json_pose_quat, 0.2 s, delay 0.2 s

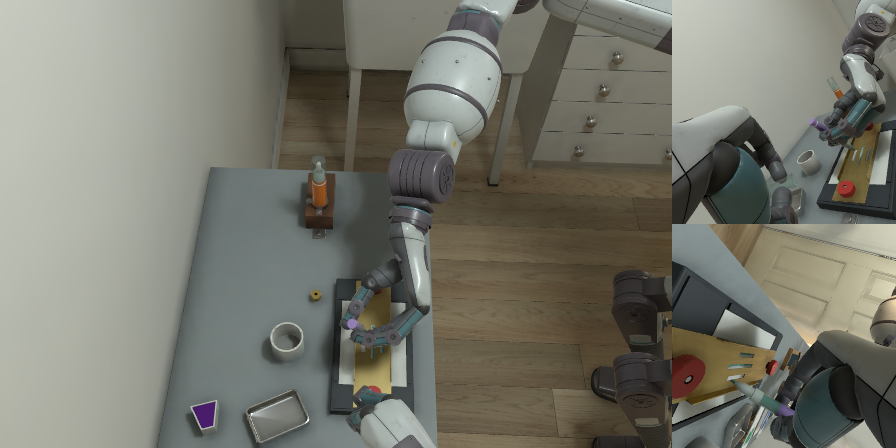R 731 351 92, 66 67 -34, -75 63 -21, 6, tips 21 44 153, 29 70 154, 6 70 154. L 682 517 128, 36 -31 -88, -67 57 -48, 0, tips 24 -42 133, 27 -70 135, 9 -56 79. Base. Camera 661 850 1054, 12 -57 -81, -98 -20 0
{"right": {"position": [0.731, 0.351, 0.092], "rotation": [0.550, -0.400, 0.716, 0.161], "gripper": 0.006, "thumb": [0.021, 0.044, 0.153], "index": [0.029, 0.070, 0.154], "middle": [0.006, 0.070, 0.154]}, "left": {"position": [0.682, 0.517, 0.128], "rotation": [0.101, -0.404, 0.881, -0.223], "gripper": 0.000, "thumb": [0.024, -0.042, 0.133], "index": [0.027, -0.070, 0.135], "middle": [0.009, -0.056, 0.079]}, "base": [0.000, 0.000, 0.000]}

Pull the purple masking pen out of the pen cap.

{"right": {"position": [0.729, 0.354, 0.087], "gripper": 0.000, "thumb": [0.024, 0.065, 0.145], "index": [0.029, 0.058, 0.149], "middle": [0.006, 0.062, 0.149]}, "left": {"thumb": [0.027, -0.060, 0.124], "index": [0.031, -0.054, 0.126]}}
